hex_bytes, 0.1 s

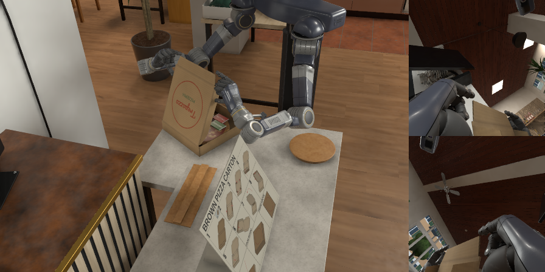R -160 835 1562, 61 12 -78, 24 -97 4, 65, tips 14 -7 123, 15 102 125, 6 44 74, -10 40 66, -22 39 60. L 7 834 1364, -66 12 75, -8 97 -22, 67, tips 15 9 123, 15 -103 125, 7 -44 74, -10 -40 66, -21 -39 60. Base. Camera 1121, -3 62 79, 100 5 0

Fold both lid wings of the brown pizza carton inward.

83F7E082587683882256580080080080080080080080080080080080080080080084282282478383F7DA53C800800800800800800800800800800800800800800800800800800
